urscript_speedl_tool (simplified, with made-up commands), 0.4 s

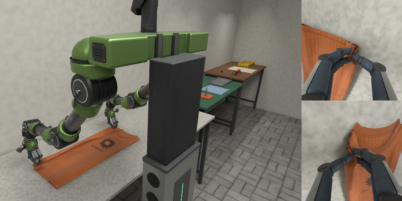R -264 831 1534, 26 94 -21, 74 -33 -59, 0, tips 0 -5 140, 12 9 145, -12 9 144. L -643 830 1067, 26 94 -21, -85 33 41, 0, tips 0 7 141, 12 -7 143, -12 -6 143. Base. Camera 1670, 1 36 93, 100 -3 0

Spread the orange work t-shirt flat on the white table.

right: speedl(in_tool([0.001, -0.052, 0.005, 0.14, -0.01, -0.01]), a=5)
right: rq_move(255)
right: set_thumb([0.000, 0.000, 0.000])
right: set_index([0.000, 0.000, 0.000])
right: set_middle([0.000, 0.000, 0.000])
left: speedl(in_tool([-0.010, 0.048, 0.004, -0.12, -0.03, 0.00]), a=5)
left: rq_move(255)
left: set_thumb([0.000, 0.000, 0.000])
left: set_index([0.000, 0.000, 0.000])
left: set_middle([0.000, 0.000, 0.000])
set_base([0.000, 0.000, 0.000])
